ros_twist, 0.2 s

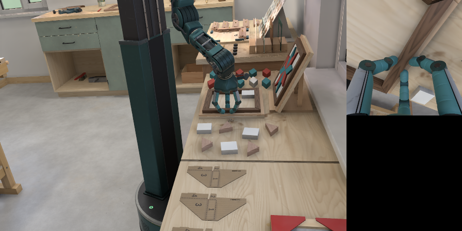R 281 -41 35, 0 3 -100, 39 -92 -3, 25, tips 0 -24 153, 17 10 151, -17 10 151. Base. Camera 845 -1175 635, -53 73 -43, 83 55 -11

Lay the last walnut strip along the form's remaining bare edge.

twist: {linear: {x: 0.000, y: 0.000, z: 0.000}, angular: {x: 0.00, y: 0.00, z: 0.00}}
gripper: {position: 0.026}
thumb: {thumb_x: 0.000, thumb_y: -0.032, thumb_z: 0.008}
index: {index_x: 0.029, index_y: 0.015, index_z: 0.009}
middle: {middle_x: -0.024, middle_y: 0.015, middle_z: 0.007}
cmd_vel: {linear: {x: 0.000, y: 0.000}, angular: {z: 0.00}}
